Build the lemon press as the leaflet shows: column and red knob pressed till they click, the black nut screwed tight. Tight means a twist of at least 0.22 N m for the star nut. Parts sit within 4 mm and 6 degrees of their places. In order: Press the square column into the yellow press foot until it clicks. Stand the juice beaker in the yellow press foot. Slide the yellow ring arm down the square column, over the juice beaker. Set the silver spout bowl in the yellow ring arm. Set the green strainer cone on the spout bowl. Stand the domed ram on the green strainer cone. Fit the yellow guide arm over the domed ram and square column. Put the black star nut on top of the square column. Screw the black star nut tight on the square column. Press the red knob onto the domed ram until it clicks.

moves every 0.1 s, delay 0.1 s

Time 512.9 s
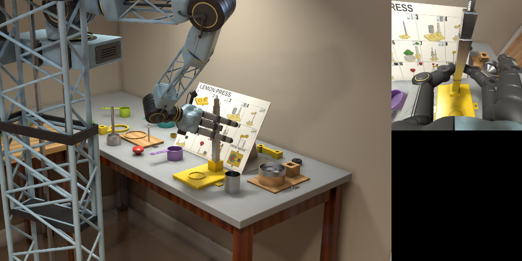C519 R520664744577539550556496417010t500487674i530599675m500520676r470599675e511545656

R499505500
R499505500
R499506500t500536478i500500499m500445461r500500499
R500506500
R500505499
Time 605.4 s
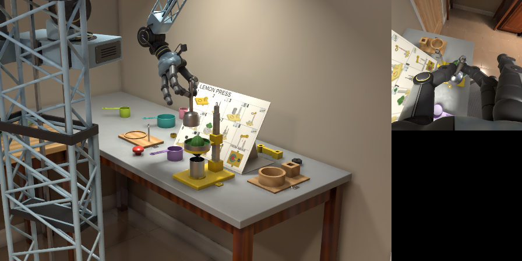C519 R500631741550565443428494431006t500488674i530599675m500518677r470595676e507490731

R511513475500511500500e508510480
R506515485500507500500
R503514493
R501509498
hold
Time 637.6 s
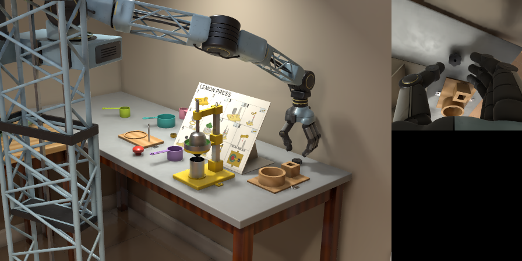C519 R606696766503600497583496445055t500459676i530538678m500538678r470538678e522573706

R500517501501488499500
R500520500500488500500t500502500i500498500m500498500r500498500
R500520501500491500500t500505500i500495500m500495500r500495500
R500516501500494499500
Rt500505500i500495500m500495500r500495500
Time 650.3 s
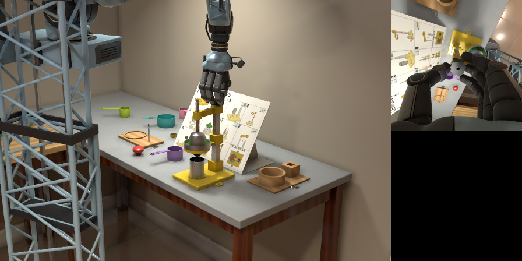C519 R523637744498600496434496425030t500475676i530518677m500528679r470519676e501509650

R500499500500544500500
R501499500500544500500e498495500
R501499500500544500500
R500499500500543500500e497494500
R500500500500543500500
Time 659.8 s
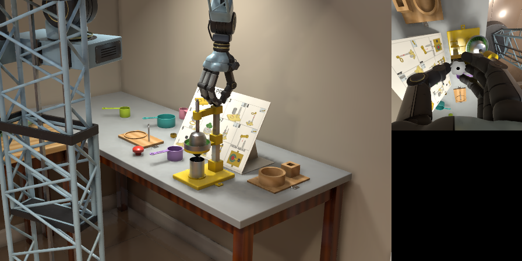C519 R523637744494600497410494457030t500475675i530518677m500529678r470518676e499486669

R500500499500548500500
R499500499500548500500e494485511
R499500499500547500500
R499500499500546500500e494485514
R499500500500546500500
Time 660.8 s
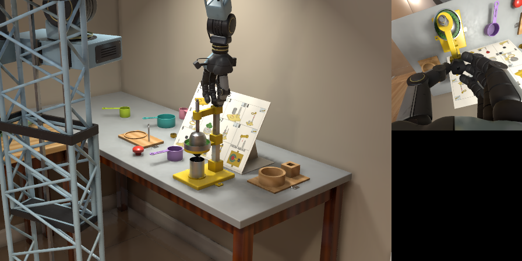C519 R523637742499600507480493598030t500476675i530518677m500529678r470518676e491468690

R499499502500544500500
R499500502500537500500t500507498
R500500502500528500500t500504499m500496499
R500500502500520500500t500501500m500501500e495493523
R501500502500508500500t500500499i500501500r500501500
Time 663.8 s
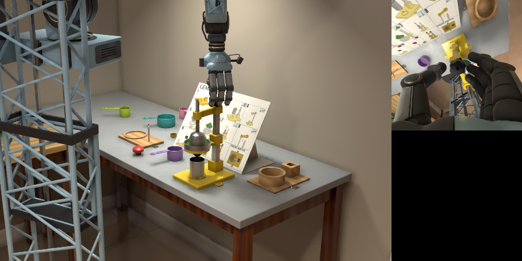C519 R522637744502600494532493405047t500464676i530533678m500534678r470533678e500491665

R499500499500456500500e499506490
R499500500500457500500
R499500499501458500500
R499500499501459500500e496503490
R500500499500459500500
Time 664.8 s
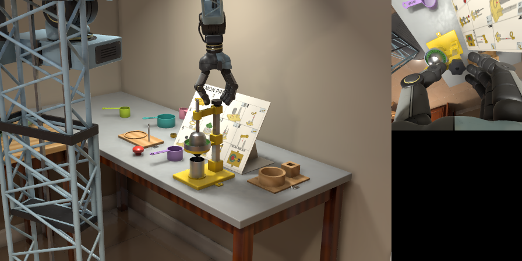C519 R522637743506600502595494530047t500464676i530533678m500533678r470533678e497495655

R500500499501472500500t500506500i500495500m500494500r500494500
R500500499500481500500t500509500i500491500m500491500r500491500
R500500500500490500500t500511500i500490500m500490500r500495500
Rt500504500i500496500m500501500r500495500
Rt500499500i500496500r500496500
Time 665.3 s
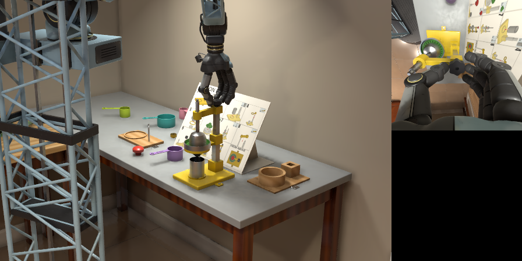C519 R522637743505600504578493563035t500470676i530524678m500529679r470526678e496497652

Rt500503499i500501500m500496499r500498500
R500500501t500507498i500499499m500492498r500498499
Rt500510497i500498499m500491498r500497498
hold
Rt500510497i500497499m500491498
Ri500498500
hold
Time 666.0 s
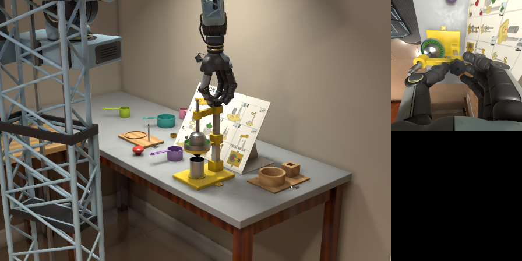C519 R522637743505600504578493562035t500472676i530521677m500530678r470521676e496497652

hold
R500500501500512500500t500511497i500499500m500490498r500498500
R500500501499524500500t500518494i500495498m500486496r500494499e502497506
R500499502499532500500t500520493i500494498m500485496r500494499
R500500502500536500500t500519493i500494498m500484496r500494499e503496508
R501500502500539500500t500519493i500496499r500495499
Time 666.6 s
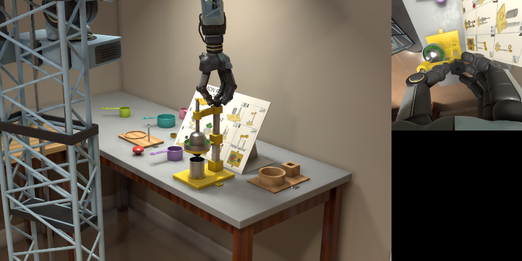C519 R522637743506600502595494531030t500475675i530516675m500528678r470516676e497495655

R501499502500540500500i500497499m500483495e503496509
R502499502500541500500m500482495
R502499501500541500500i500498500e502496509
R502499501499542500500m500481495r500499500
R502500501499543500500e504499509
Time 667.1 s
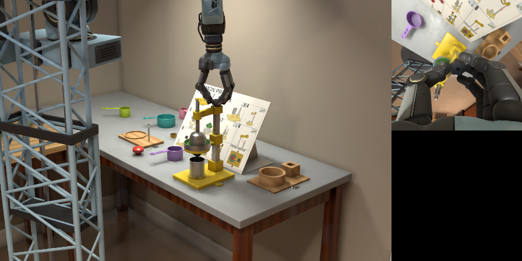C519 R522637744506600498594494466030t500476675i530513674m500529679r470512675e498494659

R503500501500543500500t500517494m500482495
R503499500500544500500
R503499500500544501500t500514495i500502500m500483495r500501500
R503500500500545501500t500513496i500502501m500484496r500502501e501497506
R502500499500546500500t500512496i500503501m500486497r500503501
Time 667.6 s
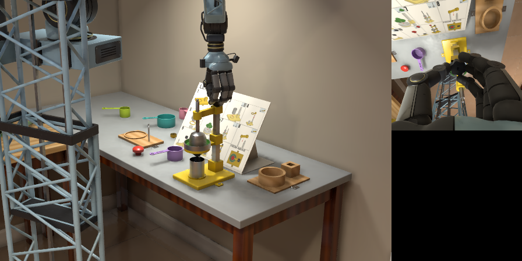C519 R522637744503600494541494409030t500476675i530512675m500529679r470511675e500492664

R502500499499546500500t500511496m500484496e501497506
R502500499499547500500m500485496
R502500498500548500500t500510497r500502501
R501500498500548500500r500501500e498493505
R501500499500548500500t500511496
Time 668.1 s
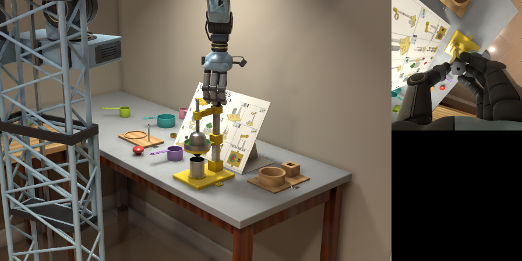C519 R523637744498600494458494409030t500476675i530514676m500529679r470514676e500489667

R501500499500547500500
R500500499500547500500e496491506
R500500499500547501500t500512496m500483496r500499500
R500500498500548501500t500513496i500499500
R500500498500548500500m500483495
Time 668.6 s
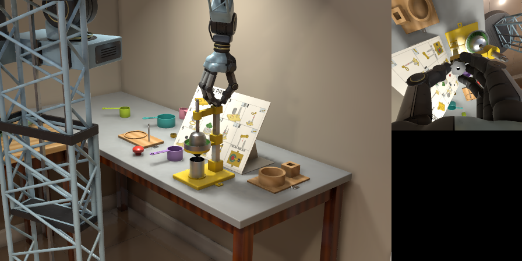C519 R523637744494600499403494475030t500476675i530514676m500529679r470514676e498484670

R499500499499547500500t500512496e494485512
R499500499500546500500t500510497i500501500m500486496
R499500499500546500500t500508498i500502501r500501501
R499499500500546500500t500506498i500503501m500488497r500502501
R499500501500546500500r500503501
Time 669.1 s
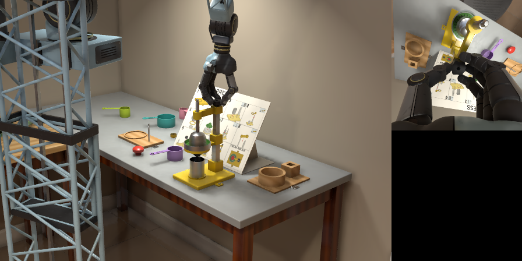C519 R523637743495600504424494565030t500476675i530515676m500529679r470514676e494474681

R498500500500546500500t500504499i500502501
R498500500500546501500t500505499m500488497e493484526
R499500501500546501500t500507498m500487496
R499500501500545500500m500488497
R499500501500540500500
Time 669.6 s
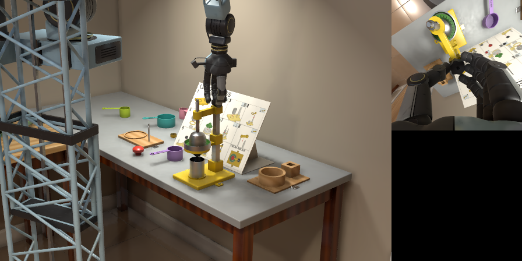C519 R523637743500600507499493600030t500475676i530517677m500528679r470516677e490465697

R499500501500532500500t500505499m500492498
R500500501500523500500t500502500m500499500
R501500501500513500500t500500499m500501500e497495519
R500500501500501500500t500499500i500501500m500501500r500501500
R500501501500487500500i500502500m500502500r500502500
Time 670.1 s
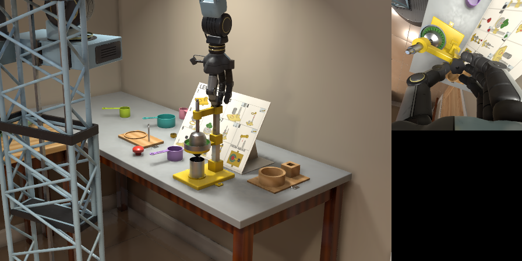C519 R522637743503600506542493590032t500473676i530517677m500528679r470517677e488461707

R500501500500470500500
R501500499500456500500t500498500i500505500m500504500r500504500
R502500499500451500500t500494499i500511500m500506499r500511500
R502500500500451500500t500490499i500514501m500507499r500514501
R502500500500452500500t500491499r500512501
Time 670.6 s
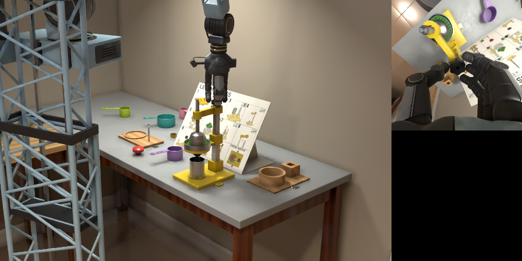C519 R523637743499600506486494599039t500470676i530522677m500532679r470521677e491466695

R502500501501453500500t500496500m500502500
R502500501501453500500t500501500m500499499
R501500501500453500500t500502500e508520475
R501500502500453500500m500497500
R500500502500453500500r500501500
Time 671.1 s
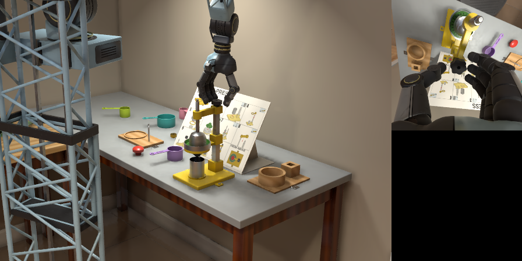C519 R524637743494600503415493552048t500464676i530533678m500535678r470532678e495476679

R500500502501453500500
R499501502501452499500
R499501502500452499500
R499500502500453500500
R498500502500453500500e505513491
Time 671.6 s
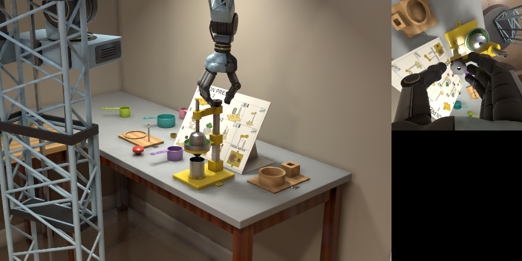C519 R524637744494600498406494467046t500464676i530533678m500533678r470533678e498484672

R498500501500453500500
R498500501500453500500
R498500501500453500500
R498500501500453499500
R498500500501454499500e500507492
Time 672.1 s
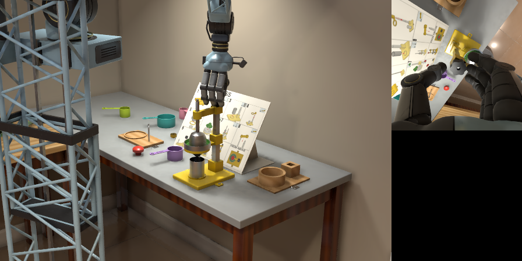C519 R523637744497600494466493406047t500464676i530533678m500534678r470533678e500489668

R498500500500458500500
R498500499500465500500t500503500i500497500m500496499r500498500
R499500500500475500500t500506500i500494500m500493499r500494500
R499500500500484500500t500509500i500491500m500490500r500491500
Rt500511500i500489500m500501500r500489500
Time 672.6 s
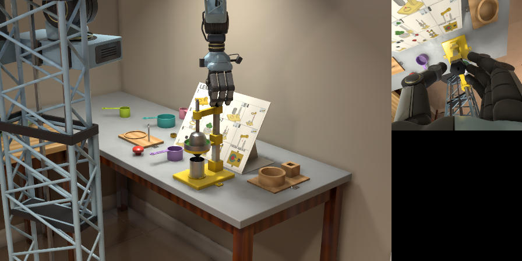C519 R522637744503600494537493407040t500467676i530529678m500531678r470530678e500491665

R500500500500498500500t500512500i500490500m500502500r500489500
Rt500502499i500500499m500497499r500501500
Rt500507497i500500499m500492499r500500499
R500500499t500513494i500497498m500487497r500498498
Rt500516493i500494498m500488497r500495498
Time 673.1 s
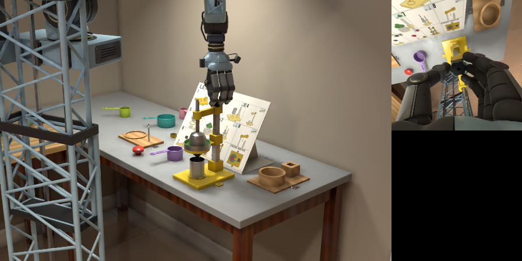C519 R522637744503600494541493409033t500474676i530522677m500530678r470523678e500491665

Rt500513496m500489498r500495499
Rt500511497m500488498
Rt500513496i500498500m500487497r500498500
Rt500515494i500498499m500485496r500497499
Rt500517493i500497499m500484496r500497499
R500499499501505500500t500518493i500497499r500497499e500504497
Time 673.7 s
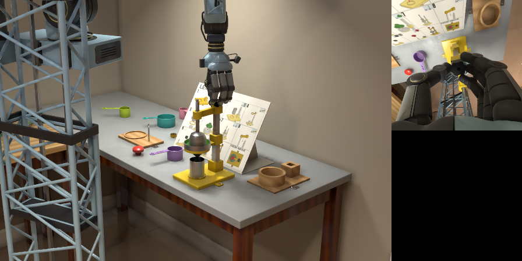C519 R522637745503600494540493409031t500476675i530515675m500530679r470516675e500491665

R501499499501515500500t500518493i500497499m500482495r500497499
R501499499500527500500t500518493i500497500
R501500499500538500500e500497505
R502499499500544500500
R502499498500547500500t500518493m500481495r500499500
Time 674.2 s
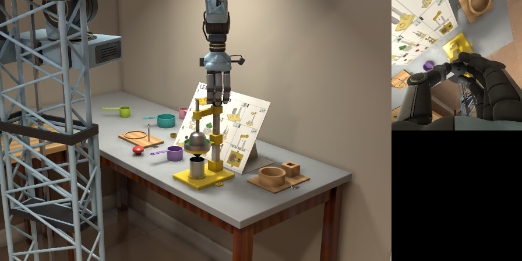C519 R523637745500600493489493401030t500477675i530512675m500530679r470514675e500490667

R501500498500548500500i500499500e498494504
R501499498500548500500
R500499498500548500500
R500499498500548500500
R499499498500542500500e496492502
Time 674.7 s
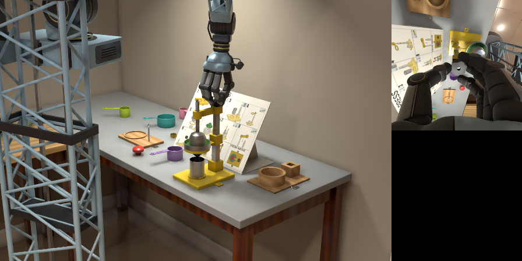C519 R524638744495600496417494445030t500477675i530511675m500530679r470513675e499486671

R499499498500532500500
R499499499501526500500
R498499499500524500500m500480495r500499500
R498499499500524500500
R498499499500524500500
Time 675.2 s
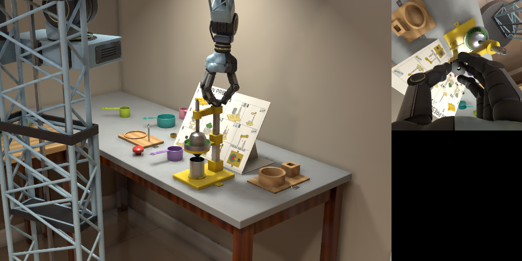C519 R524638743494600499401494488030t500477675i530511675m500530679r470512675e498483672

R498499500500524500500
R498499500500524500500
R498499500500524500500e497493505
R498499500500524500500
R498499500500524500500
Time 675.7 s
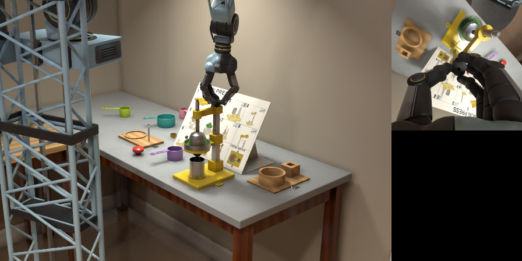C519 R524638743494600502405493531030t500477675i530511675m500530679r470512675e496479675

R498499501500524500500t500518494m500479494
R498499501500524500500
R498499501500524500500
R498500501500524500500
R498500502500524500500e496491512
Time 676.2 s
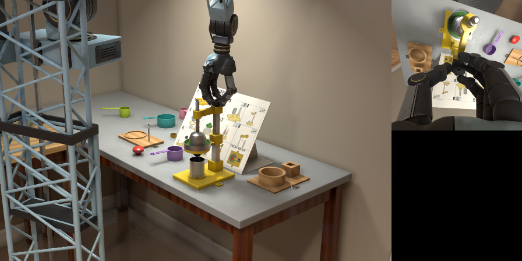C519 R523638742495600504427493568030t500477675i530511675m500530679r470512675e494475680

R498500502500524500500
R498500502500524500500
R499500502500524500500
R499499502500524500500
R499500502500524500500e497492516
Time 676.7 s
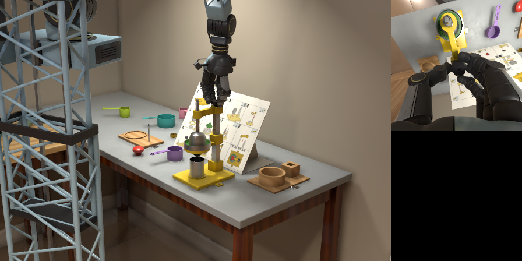C519 R523637742498600506467493594030t500477676i530511675m500530679r470512675e492469688

R499500503500524500500
R499500503500524500500
R499500503500524500500
R500500503500524500500
R500500503500524500500
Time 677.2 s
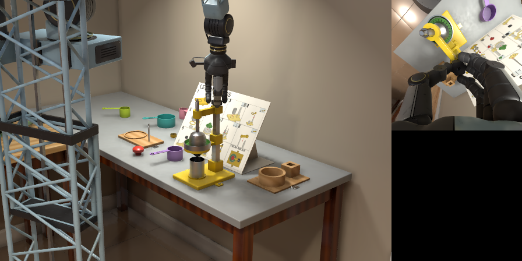C519 R522638742500600506505494600030t500477676i530511675m500530679r470512675e490465696

R500500503500519500500
R500500500500497500500
hold
Ri500498500m500477493r500499500
hold
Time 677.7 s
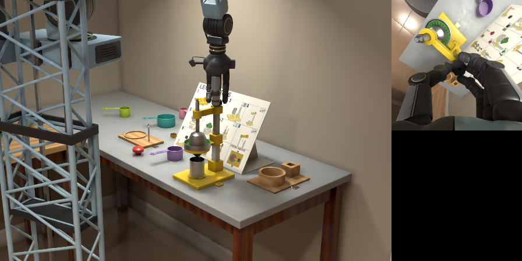C519 R522638742500600506514494599030t500478676i530510675m500531679r470512675e489464699

hold
R500500501500508500500
R500500502500514500500
R500500502500511500500
hold
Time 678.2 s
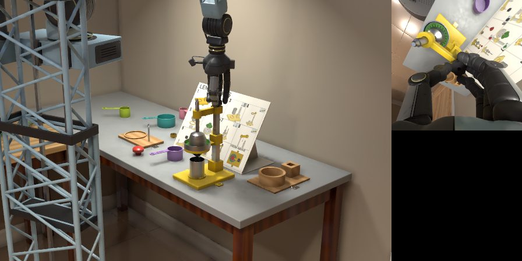C519 R522638742501600506526494596030t500477676i530509675m500531679r470511675e489463701

R500500501500502500500
hold
hold
R500500500500500500500
hold
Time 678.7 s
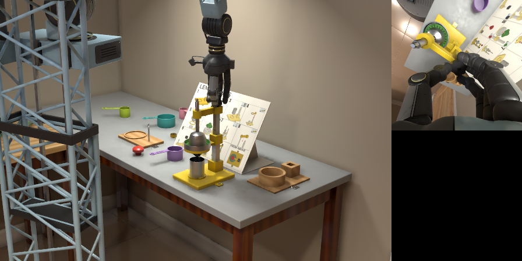C519 R522638742501600506527494596030t500477676i530509675m500531679r470511674e489463702

hold
hold
R500500500500500500500
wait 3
Rt500517494r500499500
R500500501500499500500t500508497m500489497
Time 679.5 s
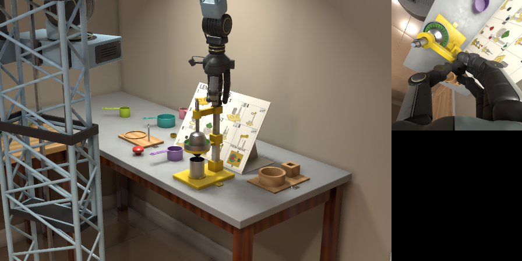C519 R522638742501600506525494597030t500477676i530509675m500531679r470511674e489463701

R500500502500496500500t500499500m500499500r500501500
Ri500501500m500501500
Rr500502500
Rt500500499i500502500m500501500r500502500
Rt500499500i500503500m500502500r500503500
Rt500495500i500507501m500505500r500507501
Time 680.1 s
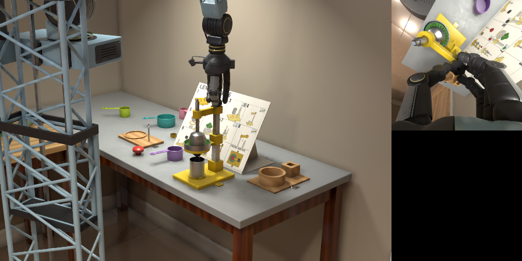C519 R522637742501600506521494597034t500475676i530510675m500532679r470512674e489463701

Rt500491500i500516502m500507499r500514502
R500500500t500487500i500520503m500508499r500518503
Rt500491500i500517503m500505499r500515503
Rt500495500i500511502m500501500r500510502
Rt500499500m500498500
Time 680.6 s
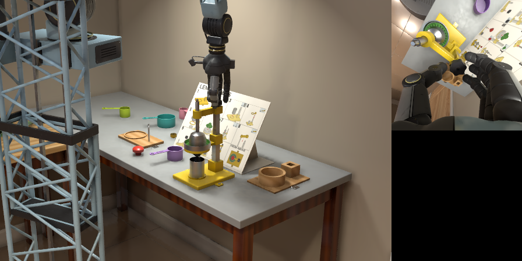C519 R522638742501600506522494597053t500464676i530529678m500540679r470529677e489463701

Rt500498501i500506501m500500501r500506501
Rt500486504i500524504m500512503r500524504
Rt500466505i500551501m500531503r500557499
Rt500453501i500575485m500544500r500574487
Rt500457497i500567477m500540497r500561481
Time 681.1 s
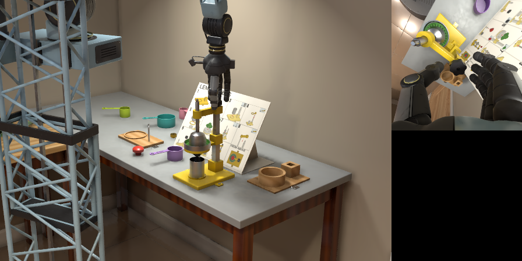C519 R522638742501600506522494597076t500452680i530555683m500551682r470556682e489463701

Ri500537483m500525496r500533484
Rt500484495i500516489m500510497r500516489
Rt500493497i500509492r500512490
hold
R500496500r500506495
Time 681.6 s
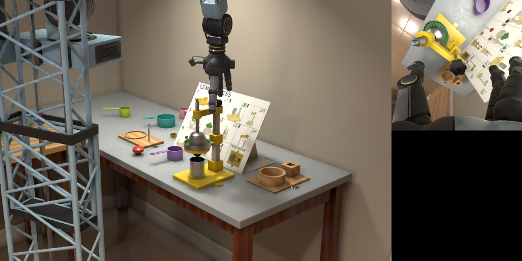C519 R522638742501600506522494597152t500409676i530621660m500590678r470620660e489463701

R500489500i500502499
R499481500t500503500i500501500m500497500
R499473500t500507500m500494500
R497469502500500501500t500510500m500491500
R493469505500502502500t500511500m500490500
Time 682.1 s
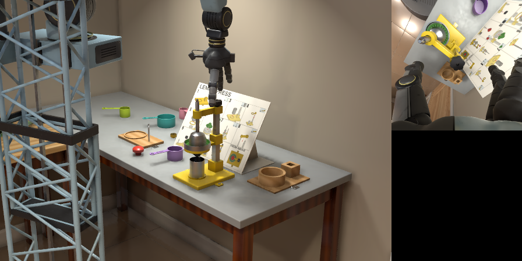C519 R522630742501600506522494597152t500411676i530625657m500587679r470625657e484458698

R487475509501504504500t500510499m500489499
R481485513501505506500t500508499m500490499
R475495517502506507500t500507499m500490499
R468505522502508509500t500506500m500490500
R463513525503510509500t500506500m500489500
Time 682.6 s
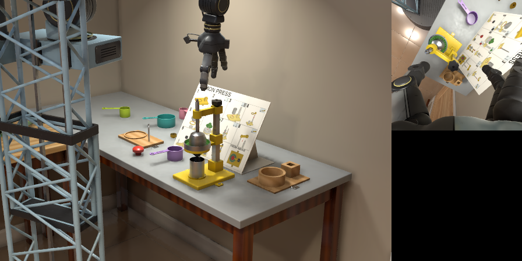C519 R512619749493599509531494595121t500426676i530625657m500570678r470625657e478453695

R461519526503510509500t500507500m500488500
R461523526503510508500t500508500m500488500e521518510
R462527525503509508500t500508500m500488500e525522512
R464530524504509507500t500509500m500488500
R466533523504509507500t500509500m500495500
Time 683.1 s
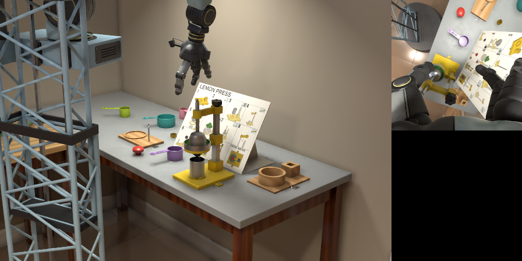C519 R493630762482597515547495588097t500434676i530625657m500554678r470625657e486460701

R467536522504509507500t500509500m500495500
R469538520504508506500t500509500
R470539519504507505500t500509500
R471540518504507505500t500503500m500499500
R472541518504508505500t500508500i500499501m500484498r500498501
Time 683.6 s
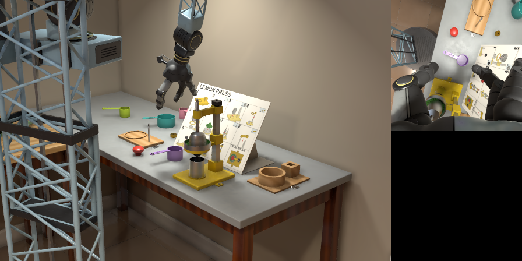C519 R476649774473593525561496579078t500446676i530625657m500546678r470625657e502478712

R472541518505508505500t500501500i500500499m500499500r500499500
R472540518505508505500t500504500r500500499
R471539518505508505500t500503500
R472539517505508505500i500505496
R474539517505508505500t500502500i500505496r500501500
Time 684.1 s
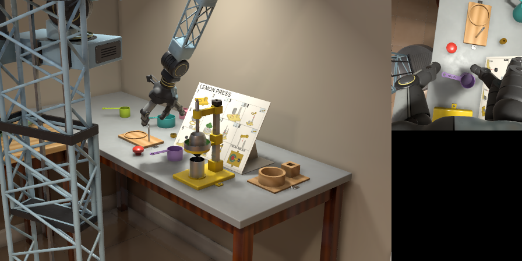C519 R459673786468587538573497568070t500451676i530620661m500544678r470624657e518514721

R477537515505507504500r500500501
R481532513504506503500r500500501
R485527510503504501500
R490520507501502500500
R495513505500501500500
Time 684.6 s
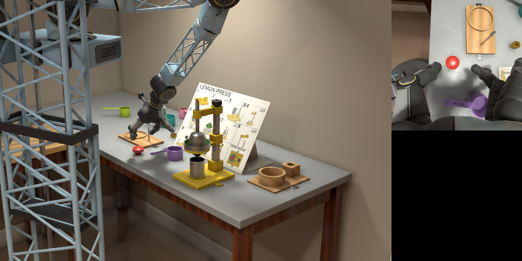C519 R449689793468582547580497560070t500452676i530625657m500545678r470625657e523537721

R498506502
R500501500r500501499
hold
hold
hold
